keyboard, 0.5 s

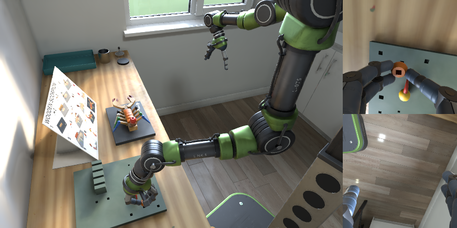R 280 643 1202, 0 100 0, -63 0 77, 126, tips 0 -75 146, 12 74 147, -12 74 147. L -76 774 416, 12 99 5, -91 13 -38, 16, tips 0 17 144, 12 -18 146, -12 -14 146. Base. Camera 851, 2 66 75, 100 -3 0

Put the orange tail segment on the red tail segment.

L> a14 r34 w63 q34 x15
